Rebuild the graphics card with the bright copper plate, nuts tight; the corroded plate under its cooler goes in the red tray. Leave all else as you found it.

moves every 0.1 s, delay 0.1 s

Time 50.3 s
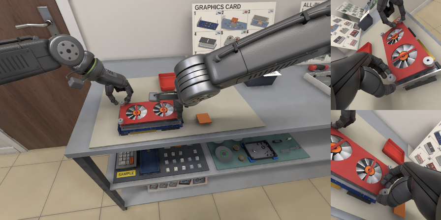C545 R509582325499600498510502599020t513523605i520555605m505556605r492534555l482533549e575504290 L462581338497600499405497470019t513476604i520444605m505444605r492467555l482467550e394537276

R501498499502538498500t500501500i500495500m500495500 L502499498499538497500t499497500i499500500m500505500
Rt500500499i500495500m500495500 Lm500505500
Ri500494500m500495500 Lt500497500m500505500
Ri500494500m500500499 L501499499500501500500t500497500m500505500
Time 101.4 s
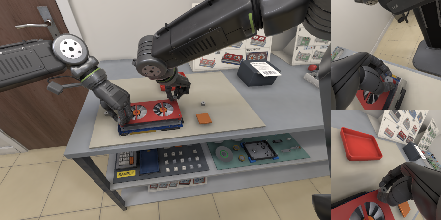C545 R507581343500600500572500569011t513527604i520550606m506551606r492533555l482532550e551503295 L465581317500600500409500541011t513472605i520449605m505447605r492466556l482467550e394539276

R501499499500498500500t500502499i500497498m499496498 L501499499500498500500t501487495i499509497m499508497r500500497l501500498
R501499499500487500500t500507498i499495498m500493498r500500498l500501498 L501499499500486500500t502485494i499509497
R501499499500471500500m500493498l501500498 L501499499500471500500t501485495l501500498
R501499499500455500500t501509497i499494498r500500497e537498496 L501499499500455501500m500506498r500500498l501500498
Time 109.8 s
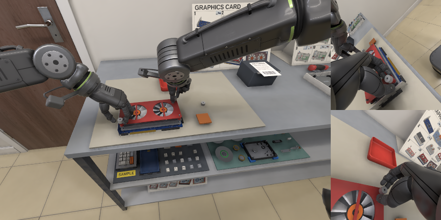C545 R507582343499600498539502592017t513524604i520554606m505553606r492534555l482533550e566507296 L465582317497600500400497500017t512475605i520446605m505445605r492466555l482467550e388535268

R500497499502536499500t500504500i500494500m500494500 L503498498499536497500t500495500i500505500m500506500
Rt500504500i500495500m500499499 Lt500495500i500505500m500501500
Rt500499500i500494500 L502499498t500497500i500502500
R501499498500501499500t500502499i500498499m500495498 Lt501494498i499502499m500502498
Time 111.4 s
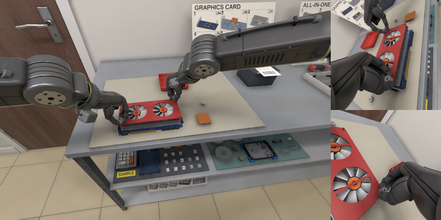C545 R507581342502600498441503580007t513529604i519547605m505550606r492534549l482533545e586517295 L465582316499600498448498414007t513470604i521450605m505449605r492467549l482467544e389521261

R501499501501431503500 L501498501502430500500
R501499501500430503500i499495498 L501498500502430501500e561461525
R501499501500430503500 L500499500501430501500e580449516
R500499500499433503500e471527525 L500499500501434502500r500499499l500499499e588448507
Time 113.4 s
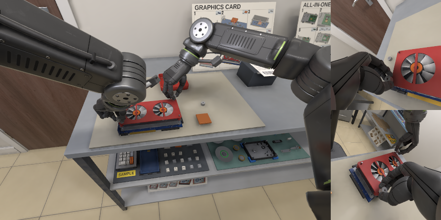C545 R507580343500600500414500450006t511529604i520546605m505550606r492535547l482535543e580540307 L465580317501600500580500440007t513470604i521451605m506450605r492465547l482465543e431494268

R507490505500514500500 L493490499500508500500
R512493509500524500500 L488492499500516500500
R518496513500536500500e526492485 L479495499500528500500
R523497517500544500500e531489480 L471498499500537500500e438515479
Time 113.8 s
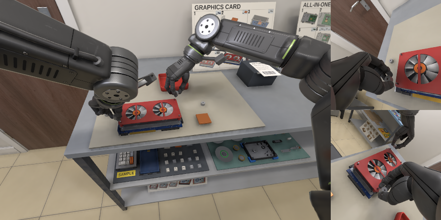C545 R509578345500600500406500466006t511529604i520546606m504550606r492536547l482535543e583539306 L463577317501600500573500432007t513470604i521451605m506450605r492465547l482465543e427494265

R525499518500549500500e531488478 L468500499500542500500e422532480
R525500519500549500500e527488478 L469503498501541500500e420544481
R522504517500544501500e522490481 L475510499501531500500e435546488
R518510514500537501500 L482517499501520500500e456541497
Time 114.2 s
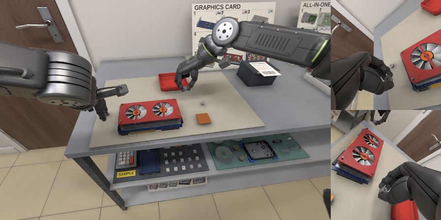C545 R518577352501600500402501518006t512529604i520547606m504550606r492536547l482535543e593535299 L453577317501600499536499407007t513470604i521451605m506450605r492465547l482465543e405501259

R513521508500524501500 L490527499
R508529504500513500500 L495533499
R503532501 L498531499
R501530500 L500525499e497518514
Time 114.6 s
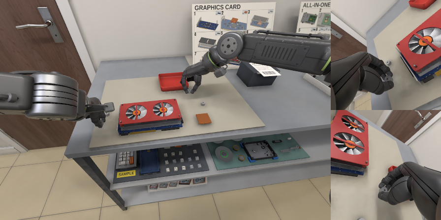C545 R521584355500600499410500544006t512529604i520547606m504550606r492536547l482535543e597534296 L450586317500600500524500403007t513470604i521451605m506450605r492465547l482465543e393513259

R500523498 L500518499e496517511
R500517498t501510496i499497498m500491496 L500513499t501489496i498505498m500504498r500499500e496516509
Rt500504499i500499500m500497499 L499508500t500496499i499502500m500501500e497511506
Rt500499500i500501500m500501500 L500504500500501500500t500501500i500499500m500499500r500501500
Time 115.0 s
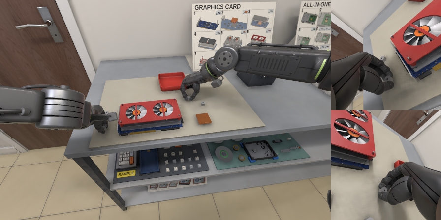C545 R522592355500600499410500544007t512529604i520547605m504550606r492536547l482535543e597537296 L450592317500600500524500403008t513470604i520450605m506449605r492464547l482465543e392518263

Rt500499500i500501500 Lt500502500m500499500r500501500
Rt500498500i500502500m500502500 L500500499500500500500t500502500i500498500m500499500
R500500499t500498500i500503500m500502500 Lt500502500i500497500m500498500
Rt500495500i500508500m500506500r500499501l500500501 Lt500506500i500493500m500494500r500500501l500500501
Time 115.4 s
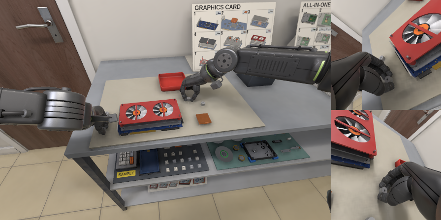C545 R522593355500600500410500544011t511526605i520549606m504552606r492536547l482535543e597537297 L450593317500600500524500403012t512473604i521449605m506448605r492465547l482465543e392519263

Rt501492500i500511500m500508499r500500503l501498502 Lt500509500i500490500m500490500r500501503l501502502
Rt501494500m501509499r500499504l500499504 Li500493500m500493500l500501504
Ri500505500m501505499r500497504l500499503 Lt500506500r500501506l500501503
Rm501501500r500498505 Lt500502500i499499500m500498500l500499504
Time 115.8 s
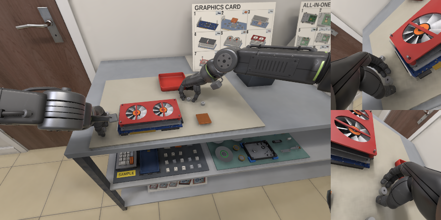C545 R522593355500600500410500544027t512520605i520559606m505560605r492535550l482533546e597537297 L450593317500600500524500403028t512481604i520441605m506440605r492466550l482467545e392519264

R500494499m500499500l500500501 L500492499l501501504
R500485499r500501503l500500501 L500478499t500499500r499500502
R500475499m500499500r500500501 L501466499m500501500l500500501
R500469498r500500501l500500501 L502461499m500502500r500500501l500500501
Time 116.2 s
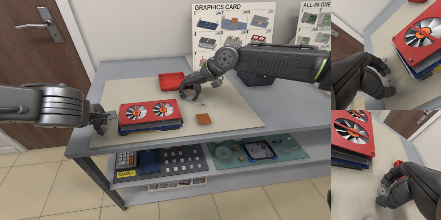C545 R522591355500600499410500544028t512519605i520560606m505560605r492534555l482533547e597537296 L450589317500600500524500403030t512481604i520440605m506438605r492467554l482467550e392519262

R499468498l501500501e498487497 L506464501500506500500
R498471496l501500503 L513472504500517500500
R495476493500505500500t500495500i500505500m500505500 L522481507500530500500e498500497
R492482489500514500500l500500501 L530489509500541500500e499505503
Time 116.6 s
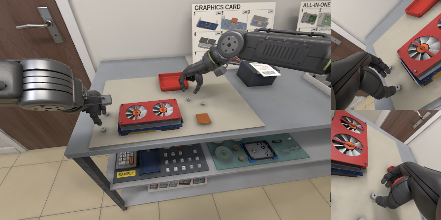C545 R521581354500600500410500545028t512519605i520560606m505560605r492534555l482533549e597533295 L452579318500600499514499401028t512481604i519440605m506440605r492467555l482467550e391515258

R489488483500522500500 L535495511501548500500e501509510
R486493478501529500500 L538497512501551499500e503512516
R483496474500533500500 L539498513501552499500
R481498472500535500500e485471495 L540499513501552498500
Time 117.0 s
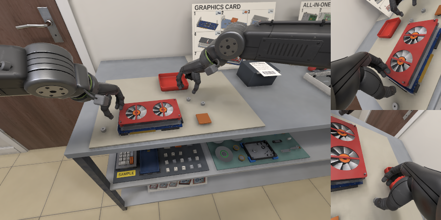C545 R518577349500600500424500565037t512514605i520565606m505565605r492534555l482533550e597526292 L463577322499600499463498407028t512481604i519440605m506440605r492467555l482467550e392517261

R480498471500536500500e481476500 L540499514501552498500
R479498470500537501500 L540499514501553498500
R480498471501537501500 L540499514501552498500
R481498473501535501500 L539500512500551498500
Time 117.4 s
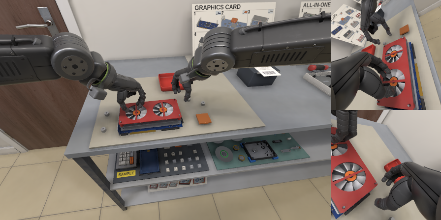C545 R511577340500600499456501590038t512514605i520565606m505565605r492534555l482533550e592518291 L476576326498600499418498443028t512481604i519440605m506440605r492467555l482467550e395523271

R485499479501528500500 L533500509500542498500
R491499486 L521500505500527498500
R496499493500508500500
hold
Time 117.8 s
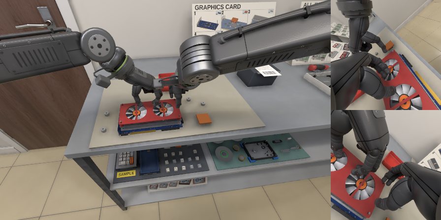C545 R507577333500600500483500599038t512514605i520565606m505565605r492534555l482533550e583511292 L486576329499600499402499483028t512481604i519440605m506440605r492467555l482467550e404533282

hold
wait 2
Lt500503501i500496501m499503498
Lt500512502i498486502m499514489
Lt500522500i496477500m499522474
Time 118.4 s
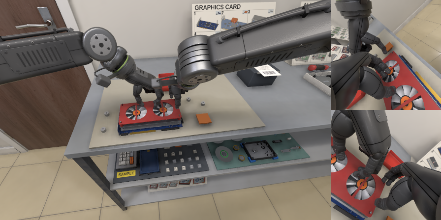C545 R507577333500600500484500599038t512514605i520565606m505565605r492534555l482533550e582511293 L486576330500600499401500485029t512481605i519439605m505441605r492467555l482467550e404534283

Lt501525498i496476498m500519466
Lt501519497i495484497m501509473
Lm501502483
hold
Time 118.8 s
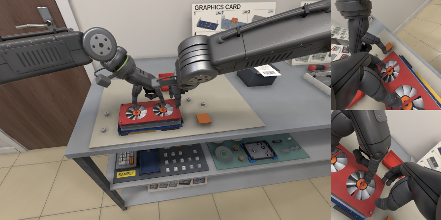C545 R507577333500600500484500599038t512514605i520565606m505565605r492534555l482533550e582511293 L486576330500600499401500485055t513506604i515413605m505463571r492467555l482467550e404534283

Lt500502500m500500495
hold
Lm500500499
Lt500493502i500502501
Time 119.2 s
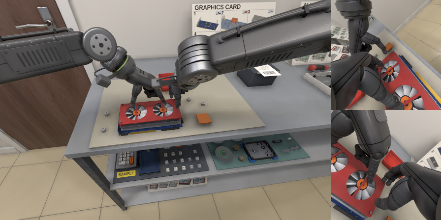C545 R507577333500600500484500599038t512514605i520565606m505565605r492534555l482533550e582511293 L486576330500600499401500484061t513511603i513411604m505463563r492467555l482467550e404534283

R500501498 L501501499t500489499i500508501
R500503498 L501503499t500487494i500511496
R500505498 L501505500t500488489i500512492
R500506499 L501505500t500489487i500511486
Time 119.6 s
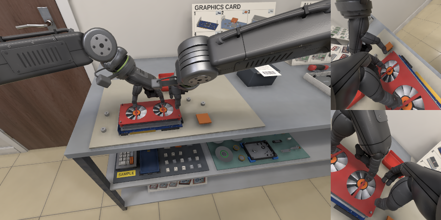C545 R507577333500600500484500599038t512514605i520565606m505565605r492534555l482533550e582511293 L486577330500600499401500484046t513501603i513420605m505463563r492467555l482467550e404534284

R499505499 L501505500t500490491i500510490
R500504499 L501505499t500491495i500510494
R500503498 L501505499t499498499i500503498m500500499l500500499e502499501
R500503498 L501505499t500499500i500502500m500500499l500500499
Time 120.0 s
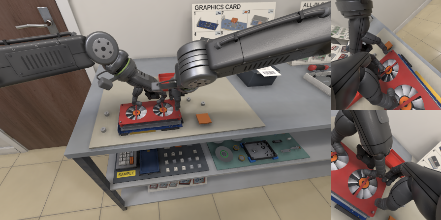C545 R507579333500600500484500599038t512514605i520565606m505565605r492534555l482533550e581511293 L487579330500600499401500484026t513487591i513434592m505463563r492467555l482467550e404535284

R500503499 L501505500i500501500
R500503499e497499500 L501505500t501496499i501504499m500500499r500500499
L501505500t500498500i500501500m500500501r499500500l500500501
R500502499 L501505500t500498500i500502500m500500501l501500500
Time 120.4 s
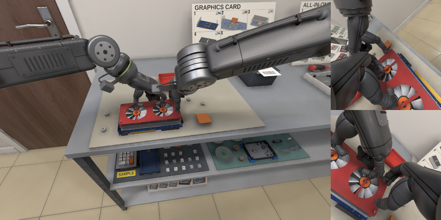C545 R507580333500600500484500599038t512514605i520565606m505565605r492534555l482533550e581512294 L487580330500600499401500485023t513486590i514436591m505463562r492467555l482467549e405534284

R500502499 L501506499i500500501r500500501l500500501
R500502499 L501508499i500502500
R500502499 L500509499i500499500
R500502499 L500510499i500499500
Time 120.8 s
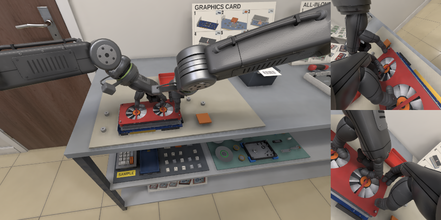C545 R507581333500600500484500599038t512514605i520565606m505565605r492534555l482533550e581511294 L487582330500600499401500485021t513484590i514438591m505463562r492467556l482467550e405535285

R500503499 L500510499
L500509499t500497500i500503500
L500507499t501495500i501505500
hold
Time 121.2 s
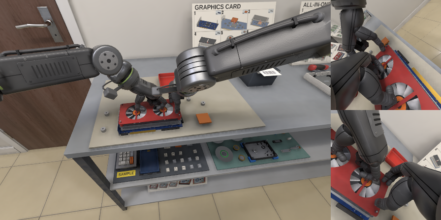C545 R507582333500600500484500599038t512514605i520565606m505565605r492534555l482533550e581512294 L487586330500600499401500485020t513483590i514438591m505463562r492467556l482467550e405537285

R500500499 L500501499i501505500
Lt500501500i500504500
Lt500503500i500504501
Rt501500500 Li500504501
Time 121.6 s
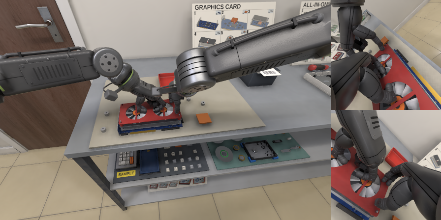C545 R507582333500600500484500599038t512514605i520565606m505565605r492534555l482533550e581512294 L487587330500600499401500484014t514480591i515444591m505463562r492467556l482467550e405538285

Li501504501
Li501505500
Li501505500
Li500505500
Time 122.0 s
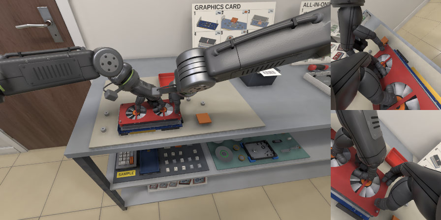C545 R507582333500600500484500599038t513514604i520565606m505565605r492534555l482533550e580512294 L487587330500600500401500485014t514482591i515449592m505463562r492467556l482467550e405538285

Lt500499500i500501500
Lt500496499i500502498m500500499r500500499l500500499
Lt500493498i500504497m500500497r500500497l501500498
Li501505497
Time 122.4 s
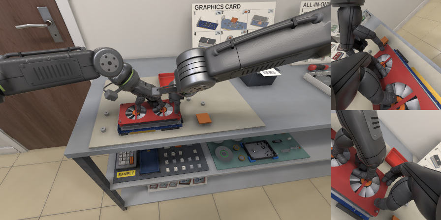C545 R507582333500600500484500599038t513514605i520564605m505565605r492534555l482533550e580512294 L487587330500600499401500485011t514481590i515451591m505463562r492467555l482467550e405538285

R500499499 L500498499t500494498i501507497m500500497l501500498
R500496499 L500496499501500499500t500497499i501506498m500500497r500500498l501500498
R500494499i500500499 L500494499501500498500t500499500i501505499r500500498l500500498
R500492499 L500492499501500497500i501505498m500500497r500500498l500500498
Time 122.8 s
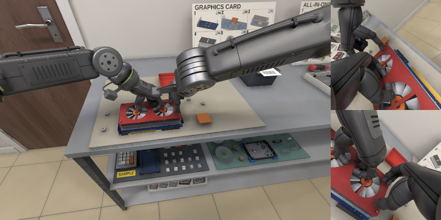C545 R507581333500600500484500599038t513514605i520565605m505565605r492534555l482533550e581512294 L487586330500600500401500484008t514477591i515451592m505463558r492467552l483467547e405537285

R500491499i500501500 L500491499500500497500
R500491499i500500501 L500491499500500496500
R500492499 L500491499
R500492499 L500491499r500499499l500499499
